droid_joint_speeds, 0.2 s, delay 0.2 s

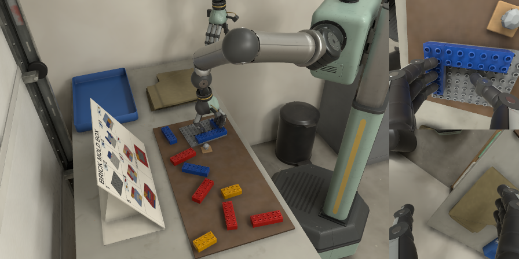R joints 126 -1 -120 78 -69 42 77, 557 21 235, 0 0 -100, 0 100 0, 126, tips 0 -75 145, 23 74 147, 0 74 147, -23 74 147. L joints -42 119 19 118 -54 14 12, 407 377 46, -6 -12 -99, 56 82 -13, 51, tips 0 35 145, 23 -33 145, 0 -34 146, -23 -33 146. Torso joints 673. Base. Camera -160 1326 938, 43 -64 -64, -85 -52 -6

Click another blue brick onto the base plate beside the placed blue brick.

[0.00, 0.00, 0.00, 0.00, 0.00, 0.00, 0.00, 0.00, 0.000, 0.000, 0.000, 0.000, 0.000, 0.000, 0.000, 0.000, 0.000, 0.000, 0.000, 0.000, 0.00, 0.00, 0.00, 0.00, 0.00, 0.00, 0.00, 0.60, 0.000, 0.000, 0.000, 0.000, 0.000, 0.000, 0.000, 0.000, 0.000, 0.000, 0.000, 0.000, -0.001, 0.000, 0.000, 0.00]
